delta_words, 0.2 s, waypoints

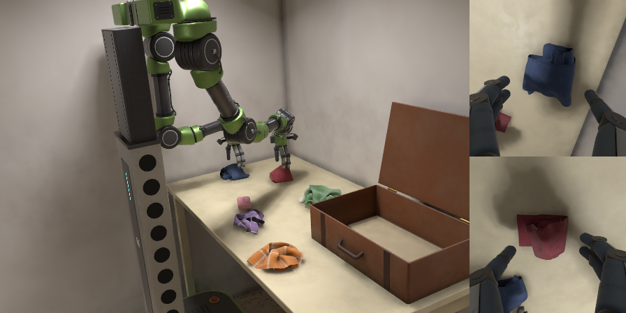R 153 728 2074, 0 100 0, 26 0 -97, 101, tips 0 -60 146, 12 58 147, -12 58 147. L -67 730 2164, 0 100 0, -46 0 89, 118, tips 0 68 145, 12 -66 147, -12 -67 146. Base. Camera 815, -3 31 95, 100 9 0

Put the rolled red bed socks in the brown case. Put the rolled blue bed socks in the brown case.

R left 3 down 29 away 1 tipaway 0 close 6t500503500i500498501m500498501 L left 2 down 28 near 1 tipaway 0 open 1t500501500i500499500m500500500 B500500500
